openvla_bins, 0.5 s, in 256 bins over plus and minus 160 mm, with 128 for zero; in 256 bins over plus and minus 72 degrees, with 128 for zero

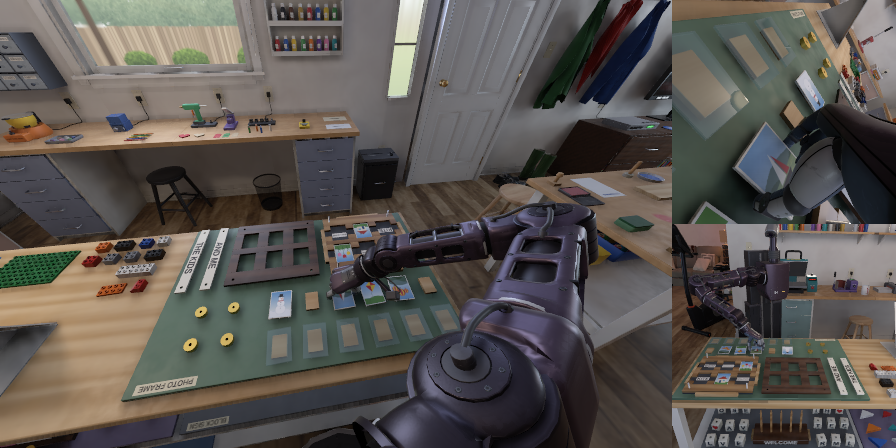R 17 192 603, -4 60 80, -98 12 -14, 35, tips 13 6 105, 12 71 105, 5 36 60, -8 34 53, -18 33 48. Base. Camera 567, 0 -76 -65

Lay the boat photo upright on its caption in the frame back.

137 99 114 128 128 128 63 128 128 128 128 127 128 128 128 126 128 129 127 128 129 127 128 128 128
